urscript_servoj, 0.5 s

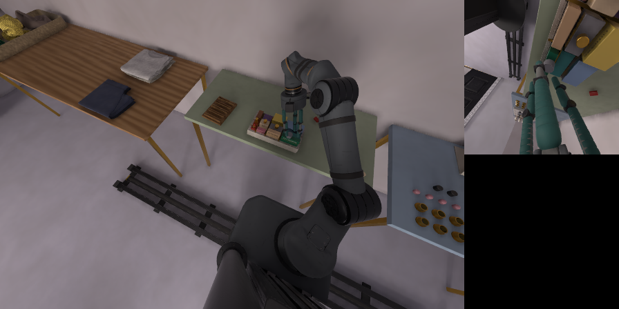R joints 21 -57 55 58 -46 111 -147, 531 117 130, -22 -38 -90, 46 77 -44, 48. Torso joints 759. Base. Camera -2 196 753, 42 20 -89, 43 -90 0
servoj([0.3656, -0.9969, 0.9533, 1.0160, -0.8069, 1.9418, -2.5692])
rq_move(159)
set_torso([0.759])
set_base([0.000, 0.000, 0.0000])

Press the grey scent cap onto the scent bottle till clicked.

servoj([0.3860, -1.0203, 0.9929, 1.0187, -0.7771, 1.8843, -2.5312])
